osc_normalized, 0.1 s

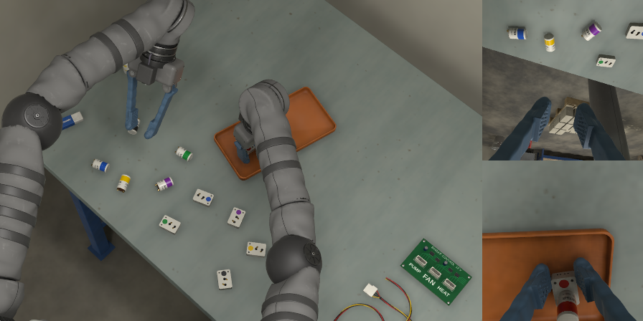R 681 27 846, 4 8 -100, -87 49 0, 27. L 562 226 1028, -59 1 -81, -10 -99 6, 27. Camera -64 -191 2473, 40 13 -91, 37 -93 3

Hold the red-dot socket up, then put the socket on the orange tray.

[0.000, -0.002, -0.010, 0.000, 0.000, 0.000, 1.00, 0.000, 0.000, 0.000, 0.000, 0.000, 0.000, 0.56]
